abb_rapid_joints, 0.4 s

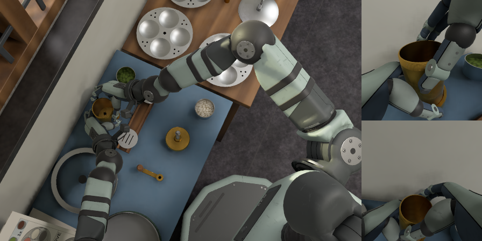R joints 113 13 36 92 7 18 10, 608 -7 89, 9 61 -79, 99 -15 -1, 62, tips 12 -3 105, 21 72 106, 5 72 106, -9 34 55. L joints 91 21 52 85 6 25 -8, 608 -3 16, 13 -66 -74, -98 -20 0, 64, tips 12 0 105, 19 -76 106, 5 -77 105, -9 -36 46. Torso joints 705. Base. Camera 252 124 1272, 13 -19 -97, -80 -61 1
T_ROB_R: MoveAbsJ [112.6,13.2,35.6,92.3,6.6,18.1,9.7], vmax, fine, tool0;
T_ROB_R: g_MoveTo 62.0;
T_ROB_R: Set_thumb [12.1,-2.7,104.7];
T_ROB_R: Set_index [20.7,71.6,105.7];
T_ROB_R: Set_middle [5.3,72.3,105.7];
T_ROB_R: Set_ring [-8.6,34.0,55.5];
T_ROB_L: MoveAbsJ [90.7,20.6,52.0,85.3,5.6,25.4,-7.8], vmax, fine, tool0;
T_ROB_L: g_MoveTo 63.9;
T_ROB_L: Set_thumb [12.4,-0.2,104.8];
T_ROB_L: Set_index [19.4,-76.4,105.7];
T_ROB_L: Set_middle [5.4,-77.0,104.9];
T_ROB_L: Set_ring [-8.7,-36.3,46.3];
Set_torso [705.0];
Set_base [0.0,0.0,0.0];

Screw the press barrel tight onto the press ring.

T_ROB_R: MoveAbsJ [112.5,7.7,42.2,95.5,29.0,30.7,33.7], vmax, fine, tool0;
T_ROB_R: g_MoveTo 76.6;
T_ROB_R: Set_thumb [12.1,-4.6,104.7];
T_ROB_R: Set_index [20.0,84.2,104.9];
T_ROB_R: Set_middle [5.4,84.1,104.9];
T_ROB_R: Set_ring [-8.6,34.1,54.9];
T_ROB_L: MoveAbsJ [90.5,20.4,52.1,84.8,5.9,24.9,-7.5], vmax, fine, tool0;
T_ROB_L: g_MoveTo 48.9;
T_ROB_L: Set_thumb [15.0,-40.1,98.9];
T_ROB_L: Set_index [17.0,-57.8,104.9];
T_ROB_L: Set_middle [5.1,-57.2,102.2];
T_ROB_L: Set_ring [-8.7,-35.8,46.8];
Set_base [-0.1,-0.2,0.0];
